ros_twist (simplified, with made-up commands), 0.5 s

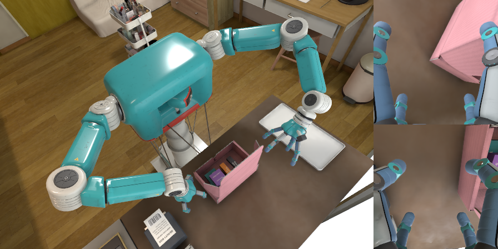R 420 -195 870, -1 15 -99, 72 68 10, 95, tips 0 -55 123, 54 0 123, 0 54 123, -54 0 123. L 527 165 940, -1 -66 -75, -19 -73 65, 126, tips 0 72 123, 73 0 123, 0 -73 123, -73 0 123. Base. Camera 690 -262 1739, -51 25 -82, 61 78 -14

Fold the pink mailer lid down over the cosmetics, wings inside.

right_twist: {linear: {x: -0.001, y: 0.051, z: -0.041}, angular: {x: 0.00, y: 0.00, z: 0.00}}
right_gripper: {position: 0.096}
right_thumb: {thumb_x: 0.000, thumb_y: 0.000, thumb_z: 0.000}
right_index: {index_x: 0.000, index_y: 0.000, index_z: 0.000}
right_middle: {middle_x: 0.000, middle_y: 0.000, middle_z: 0.000}
right_ring: {ring_x: 0.000, ring_y: 0.000, ring_z: 0.000}
left_twist: {linear: {x: 0.003, y: -0.098, z: 0.004}, angular: {x: 0.00, y: -0.01, z: -0.01}}
left_gripper: {position: 0.126}
left_thumb: {thumb_x: 0.000, thumb_y: 0.000, thumb_z: 0.000}
left_index: {index_x: 0.000, index_y: 0.000, index_z: 0.000}
left_middle: {middle_x: 0.000, middle_y: 0.000, middle_z: 0.000}
left_ring: {ring_x: 0.000, ring_y: 0.000, ring_z: 0.000}
cmd_vel: {linear: {x: 0.000, y: 0.000}, angular: {z: 0.000}}
